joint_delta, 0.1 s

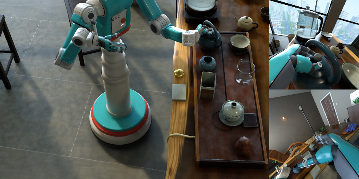R joints 25 51 27 132 -98 61 -95, 331 -177 361, 34 94 -11, 94 -33 8, 63, tips 10 -8 81, 14 69 82, 3 70 83, -8 70 80, -19 69 68. L joints 44 2 -3 74 -70 -110 150, 392 301 141, 44 79 -43, 88 -47 4, 9, tips 11 -18 82, 10 -43 82, 5 -30 41, -6 -29 37, -14 -28 33. Torso joints 309. Camera 1286 -874 1507, -49 39 -78, 66 75 -4

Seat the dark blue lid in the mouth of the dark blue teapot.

L495500501498502504506491t502488496i501509497r500500500l500500500
